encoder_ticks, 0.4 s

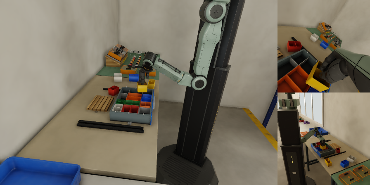R joints 55 -4 123 -43 -107 68, 176 -372 149, -4 -6 -100, -76 -65 7, 0, tips 19 49 148, 30 65 150, 8 66 150, -14 52 68. Torso joints 752. Base. Camera 1176 304 653, -74 -52 -43, -59 81 4
2670,1997,3451,1556,825,2816,0,19,49,148,30,65,150,8,66,150,-14,52,68,752,0,0,2048

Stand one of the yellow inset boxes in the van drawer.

2730,1980,3443,1532,789,2879,0,21,64,143,29,57,147,8,60,147,-14,52,68,752,0,0,2048
